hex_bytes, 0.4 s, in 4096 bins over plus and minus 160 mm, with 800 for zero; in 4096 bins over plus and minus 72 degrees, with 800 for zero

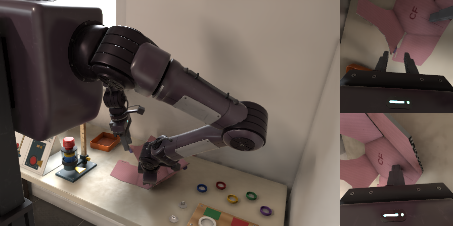R -19 625 859, 1 83 55, 0 55 -83, 0. L -125 544 962, 24 96 10, -6 12 -99, 37. Base. Camera 641, 3 38 93, 100 -9 0

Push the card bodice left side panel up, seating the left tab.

800800800800800800FF275096A78E7DF735430578800800800
